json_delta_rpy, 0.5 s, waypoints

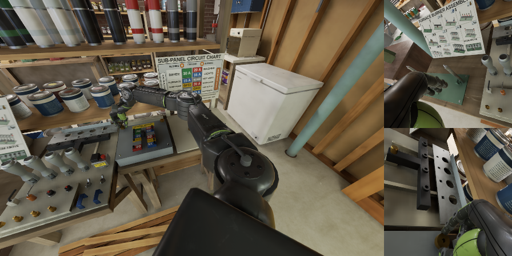R 663 -370 912, 0 3 -100, 96 29 0, 8, tips 11 30 125, 20 63 126, 6 45 70, -10 42 62, -22 41 56. L 574 137 1146, 0 0 -100, -100 0 0, 96, tips 15 12 123, 21 -106 124, 4 -106 125, -13 -107 122, -28 -104 102. Base. Head -61 40. Camera 65 -76 1357, 37 -67 -64, -88 -48 0

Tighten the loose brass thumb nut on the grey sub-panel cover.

{"right": {"position": {"x": 0.0, "y": 0.4, "z": 0.1}, "grip": 0.16, "thumb": {"thumb_x": 3.5, "thumb_y": -4.6, "thumb_z": -0.8}, "index": {"index_x": -3.9, "index_y": 6.4, "index_z": -0.1}, "middle": {"middle_x": 0.0, "middle_y": -0.1, "middle_z": -0.4}, "ring": {"ring_x": 0.0, "ring_y": 0.0, "ring_z": 0.1}, "little": {"little_x": 0.3, "little_y": 0.0, "little_z": -0.4}}, "left": {"position": {"x": 0.0, "y": 0.2, "z": 0.0}}, "base": {"forward": -0.1, "left": 0.2, "turn_left": 0.0}}
